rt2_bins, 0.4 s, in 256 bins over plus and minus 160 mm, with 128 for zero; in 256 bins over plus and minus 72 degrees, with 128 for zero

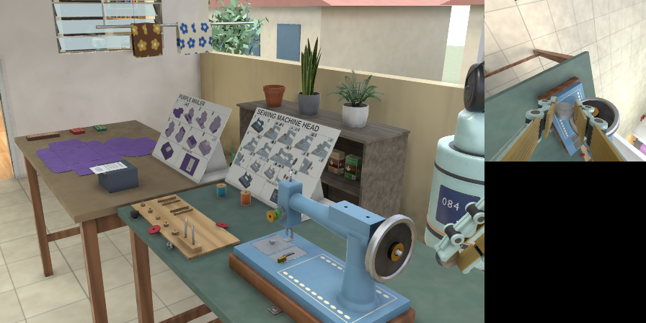R 663 294 218, 37 -43 -82, 75 -38 54, 37. Base. Camera 1348 634 610, -54 -78 -32, -82 57 -1

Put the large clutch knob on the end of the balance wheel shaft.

0 168 117 126 110 126 156 219 128 128 128
